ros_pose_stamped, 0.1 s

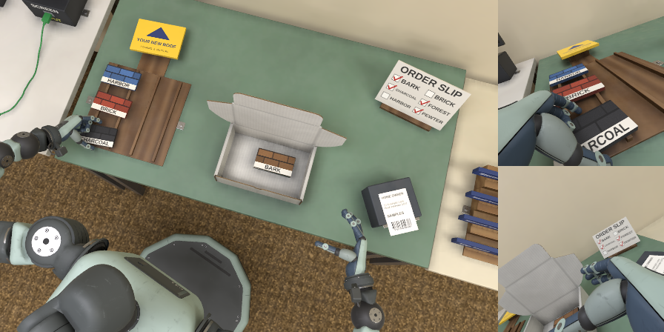R 430 -261 213, 15 98 -12, 98 -16 -8, 81, tips 13 -10 103, 18 89 104, 3 90 105, -11 90 102. L 314 440 21, 21 -50 -84, -93 -38 -1, 47, tips 13 1 104, 13 -80 105, 5 -37 62, -8 -34 55. Base. Camera 258 -157 1190, 19 14 -97, 56 -83 -1
right_pose: {position: {x: 0.4299, y: -0.2610, z: 0.2133}, orientation: {x: -0.587, y: -0.465, z: -0.485, w: 0.451}}
right_gripper: {position: 0.0806}
right_thumb: {thumb_x: 0.0125, thumb_y: -0.0103, thumb_z: 0.1033}
right_index: {index_x: 0.0178, index_y: 0.0890, index_z: 0.1043}
right_middle: {middle_x: 0.0033, middle_y: 0.0896, middle_z: 0.1053}
right_ring: {ring_x: -0.0105, ring_y: 0.0899, ring_z: 0.1022}
left_pose: {position: {x: 0.3136, y: 0.4401, z: 0.0212}, orientation: {x: 0.795, y: -0.537, z: 0.237, w: 0.152}}
left_gripper: {position: 0.0469}
left_thumb: {thumb_x: 0.0130, thumb_y: 0.0013, thumb_z: 0.1044}
left_index: {index_x: 0.0126, index_y: -0.0798, index_z: 0.1053}
left_middle: {middle_x: 0.0053, middle_y: -0.0366, middle_z: 0.0625}
left_ring: {ring_x: -0.0082, ring_y: -0.0342, ring_z: 0.0552}
base: {forward: 0.0000, left: 0.0000, turn_left: 0.000}

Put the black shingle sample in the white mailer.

right_pose: {position: {x: 0.4296, y: -0.2610, z: 0.2134}, orientation: {x: -0.587, y: -0.466, z: -0.485, w: 0.451}}
left_pose: {position: {x: 0.3140, y: 0.4401, z: 0.0152}, orientation: {x: 0.795, y: -0.537, z: 0.237, w: 0.152}}
left_gripper: {position: 0.0463}
left_thumb: {thumb_x: 0.0130, thumb_y: 0.0012, thumb_z: 0.1045}
left_index: {index_x: 0.0127, index_y: -0.0804, index_z: 0.1053}
left_middle: {middle_x: 0.0054, middle_y: -0.0368, middle_z: 0.0619}
left_ring: {ring_x: -0.0082, ring_y: -0.0342, ring_z: 0.0553}
base: {forward: 0.0000, left: -0.0001, turn_left: 0.000}
